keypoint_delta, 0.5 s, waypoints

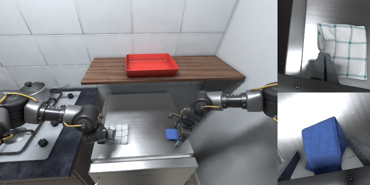R 216 640 389, -21 98 3, 15 0 99, 110. L -170 617 380, 5 87 49, 100 -1 -10, 2. Base. Head -4 39. Camera 1504, 0 63 78, 100 0 0

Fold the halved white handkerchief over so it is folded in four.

R500501501499500495500500504 L517512495500499502491499501 B500500500
